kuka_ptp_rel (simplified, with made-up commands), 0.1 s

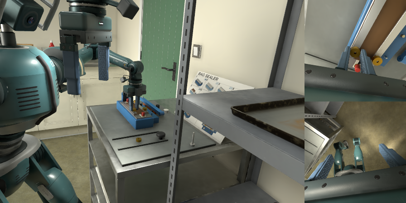R joints 152 36 -120 97 -42 96 -129, 379 -173 383, 0 0 -100, 0 -100 0, 110. L joints 44 103 -51 124 -86 81 164, 295 435 104, -2 1 -100, 64 76 0, 24. Torso joints 361. Base. Camera 577 -549 481, -18 93 -31, 98 21 5

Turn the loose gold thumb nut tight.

L: PTP_REL {A1 -0.09, A2 0.08, A3 0.05, A4 -0.02, A5 0.14, A6 -0.10, A7 -8.55}
L: GRIP(18.5)
